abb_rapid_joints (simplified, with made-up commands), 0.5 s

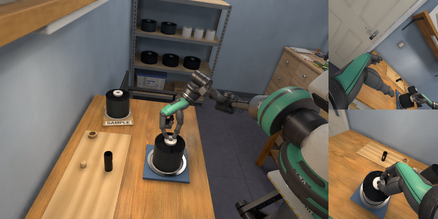R joints 20 60 12 130 -110 88 -131, 447 -264 143, 0 38 -92, 99 -13 -5, 2, tips 18 35 124, 21 61 125, 6 44 74, -10 40 66, -21 39 59. L joints 12 29 46 129 92 -81 63, 415 306 268, 26 -96 -11, -96 -27 9, 96, tips 15 12 123, 21 -106 124, 4 -106 125, -13 -107 122, -28 -104 102. Torso joints 210. Base. Camera 663 275 639, -26 -79 -56, -97 23 12
T_ROB_R: MoveAbsJ [20.0,60.1,11.9,130.3,-110.1,87.5,-130.9], v10, fine, tool0;
T_ROB_R: g_MoveTo 2.3;
T_ROB_R: Set_thumb [18.4,34.9,124.1];
T_ROB_R: Set_index [20.9,60.8,124.8];
T_ROB_R: Set_middle [6.3,43.7,74.2];
T_ROB_R: Set_ring [-9.8,40.3,65.6];
T_ROB_R: Set_little [-21.1,39.5,58.6];
T_ROB_L: MoveAbsJ [11.9,28.6,46.2,129.4,92.3,-81.1,63.3], v10, fine, tool0;
T_ROB_L: g_MoveTo 96.0;
T_ROB_L: Set_thumb [15.0,12.0,123.1];
T_ROB_L: Set_index [21.1,-105.6,124.2];
T_ROB_L: Set_middle [4.0,-106.2,125.3];
T_ROB_L: Set_ring [-12.6,-106.9,121.5];
T_ROB_L: Set_little [-28.1,-104.4,102.2];
Set_torso [210.3];
Set_base [0.0,0.0,0.0];

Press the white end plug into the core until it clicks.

T_ROB_R: MoveAbsJ [22.4,61.4,10.6,130.0,-108.6,88.8,-130.0], v20, fine, tool0;
T_ROB_R: g_MoveTo 2.1;
T_ROB_R: Set_thumb [19.2,34.3,124.6];
T_ROB_R: Set_index [21.7,60.8,125.0];
T_ROB_R: Set_middle [6.3,43.9,73.6];
T_ROB_R: Set_ring [-9.8,40.2,65.6];
T_ROB_R: Set_little [-21.4,39.7,58.2];
T_ROB_L: MoveAbsJ [12.1,28.9,46.2,129.4,92.3,-81.0,63.6], v10, fine, tool0;
Set_torso [209.4];
Set_base [0.0,0.1,0.0];
